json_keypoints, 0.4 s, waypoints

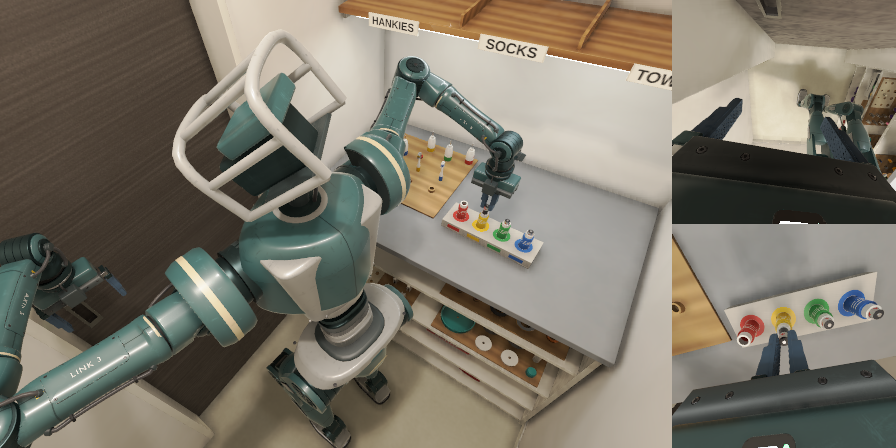R -106 -534 127, -1 0 -100, -99 -11 1, 12. L 311 402 251, 0 0 -100, 0 -100 0, 110. Base. Camera -375 241 943, 51 -40 -76, -69 -72 -9
{"right": {"points": [-103.9, -533.4, 247.1, -89.4, -531.8, 126.9, -121.7, -535.2, 127.3]}, "left": {"points": [311.1, 402.2, 371.1, 311.4, 337.1, 251.1, 311.2, 467.1, 251.0]}, "base": [0.0, 0.0, 0.000]}

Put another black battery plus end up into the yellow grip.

{"right": {"points": [-104.0, -533.3, 236.5, -91.5, -532.1, 116.3, -119.8, -535.1, 116.7]}, "left": {"points": [311.1, 402.0, 371.0, 311.4, 336.9, 251.1, 311.2, 466.9, 251.0]}, "base": [-0.5, 0.4, 0.000]}
